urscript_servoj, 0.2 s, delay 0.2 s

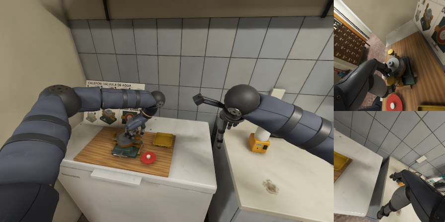R joints 92 17 -75 98 -123 97 -106, 561 5 222, 0 0 -100, 100 0 0, 96, tips 15 -12 123, 21 106 124, 4 106 125, -13 107 122, -28 104 102. L joints 107 43 -118 85 92 -110 159, 523 370 117, 0 0 -100, 55 -83 0, 21, tips 15 -27 124, 24 -64 125, 6 -63 126, -10 -42 56, -22 -42 51. Torso joints 670. Base. Camera 133 37 554, 78 35 -52, 40 -92 0
servoj([1.5989, 0.2955, -1.3072, 1.7025, -2.1493, 1.6932, -1.8507]) # right
rq_move(0) # right
set_thumb([0.015, -0.012, 0.123]) # right
set_index([0.021, 0.106, 0.124]) # right
set_middle([0.004, 0.106, 0.125]) # right
set_ring([-0.013, 0.107, 0.122]) # right
set_little([-0.028, 0.104, 0.102]) # right
servoj([1.8705, 0.7530, -2.0639, 1.4759, 1.6015, -1.9245, 2.7815]) # left
rq_move(198) # left
set_thumb([0.015, -0.027, 0.124]) # left
set_index([0.024, -0.064, 0.125]) # left
set_middle([0.006, -0.063, 0.126]) # left
set_ring([-0.010, -0.042, 0.056]) # left
set_little([-0.022, -0.042, 0.051]) # left
set_torso([0.670])
set_base([0.000, 0.000, 0.0000])

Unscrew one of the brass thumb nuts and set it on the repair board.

servoj([1.5995, 0.2943, -1.3073, 1.7020, -2.1494, 1.6940, -1.8502]) # right
servoj([1.9776, 0.8963, -2.1323, 1.8093, 1.2774, -1.7153, 2.2924]) # left
rq_move(181) # left
set_thumb([0.014, -0.024, 0.123]) # left
set_index([0.024, -0.067, 0.124]) # left
set_middle([0.006, -0.067, 0.125]) # left
set_little([-0.021, -0.041, 0.052]) # left
set_base([0.000, 0.000, -0.0001])
